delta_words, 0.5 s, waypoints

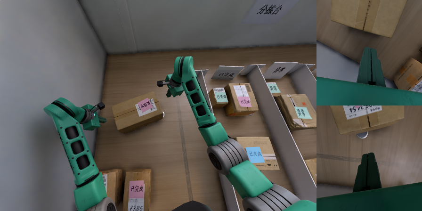R 59 625 303, -20 97 -9, -40 0 92, 0. L -295 624 150, 20 98 9, 40 0 -92, 0. Base. Camera 829, 0 93 36, 100 0 0

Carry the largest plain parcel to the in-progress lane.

R left 15 down 83 away 9 tipaway 1 cw 1 tipright 1 open 1 L left 13 down 83 away 22 cw 1 tipleft 1
